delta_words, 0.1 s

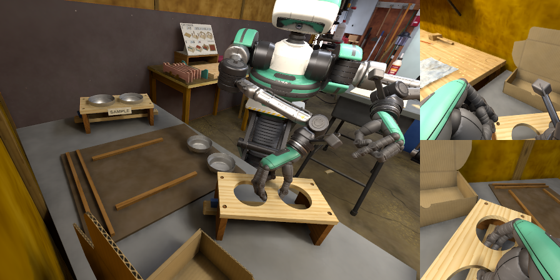R 214 402 385, 0 91 -42, -100 -1 -2, 32, tips 15 22 125, 24 69 125, 7 69 125, -10 43 56, -22 42 51. L 395 259 405, -66 72 -20, -17 12 98, 0, tips 21 -44 80, 18 -48 124, 6 -43 74, -10 -40 66, -22 -39 60. Base. Camera 502, 6 53 84, 99 -11 0

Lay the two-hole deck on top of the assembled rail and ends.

R away 1 open 16t500491500i500511500m500510500r500499502l500500500 L right 0t500499501i499499500m500500500r500500500l500500500 B500500500
